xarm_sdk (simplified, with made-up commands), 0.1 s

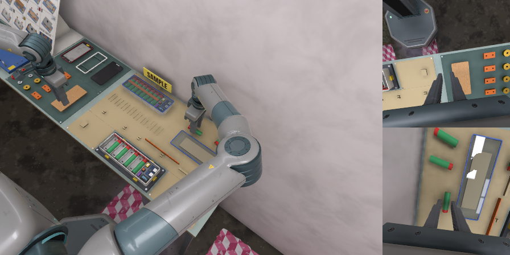R 700 -122 31, 0 0 -100, -100 -4 0, 28. L 432 337 90, 0 0 -100, 1 100 0, 22. Base. Camera 174 -385 949, 47 25 -84, 60 -80 9
right.set_servo_cartesian([700.0, -122.2, 31.4, 180.0, 0.1, -88.0])
right.set_gripper_position(186)
left.set_servo_cartesian([431.8, 337.4, 90.2, -180.0, 0.1, 179.7])
left.set_gripper_position(146)
base.move(0.0, 0.0, 0.0)

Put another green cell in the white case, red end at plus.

right.set_servo_cartesian([700.0, -122.6, 20.5, 180.0, 0.1, -88.0])
base.move(0.0, -0.1, 0.0)
